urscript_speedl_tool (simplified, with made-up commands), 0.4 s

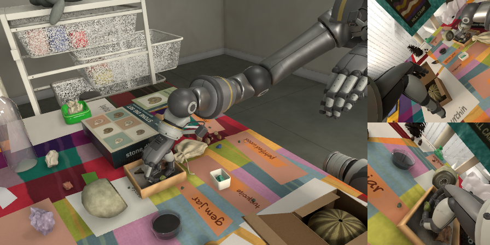R -98 463 578, 0 100 0, -79 0 -62, 8, tips 14 23 91, 15 52 92, 5 37 58, -8 35 51, -18 34 47. L 276 241 489, 0 100 0, 87 0 50, 81, tips 13 10 103, 18 -89 104, 3 -90 105, -11 -90 102, -24 -88 86. Camera 475, -4 47 88, 100 9 0

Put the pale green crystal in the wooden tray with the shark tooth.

right: speedl(in_tool([0.000, 0.000, -0.019, 0.00, 0.00, 0.00]), a=5)
right: rq_move(209)
right: set_thumb([-0.003, -0.013, 0.000])
right: set_index([-0.003, 0.013, 0.000])
right: set_middle([0.000, 0.000, 0.000])
right: set_ring([0.000, 0.000, 0.000])
right: set_little([0.000, 0.000, 0.000])
left: speedl(in_tool([0.000, 0.000, 0.000, 0.00, 0.00, 0.00]), a=5)
left: rq_move(0)
left: set_thumb([0.000, 0.000, 0.000])
left: set_index([0.000, 0.000, 0.000])
left: set_middle([0.000, 0.000, 0.000])
left: set_ring([0.000, 0.000, 0.000])
left: set_little([0.000, 0.000, 0.000])
